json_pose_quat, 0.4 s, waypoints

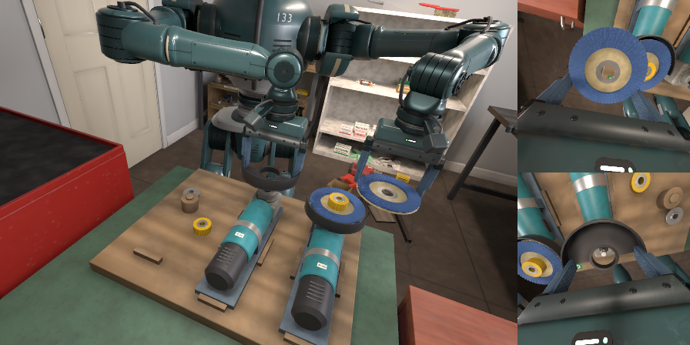R 397 71 985, 0 0 -100, -29 -96 0, 104. L 436 306 1007, -1 0 -100, -30 -95 0, 104. Base. Camera 894 54 1292, -84 -1 -54, -8 99 10
{"right": {"position": [0.397, 0.071, 0.985], "rotation": [0.000, 0.989, -0.149, -0.002], "gripper": 0.104}, "left": {"position": [0.436, 0.306, 1.007], "rotation": [0.002, 0.988, -0.151, -0.004], "gripper": 0.104}, "base": [0.000, 0.000, 0.000]}

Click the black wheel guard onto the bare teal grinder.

{"right": {"position": [0.398, 0.072, 0.946], "rotation": [0.000, 0.989, -0.149, -0.001], "gripper": 0.106}, "left": {"position": [0.436, 0.305, 1.007], "gripper": 0.095}}
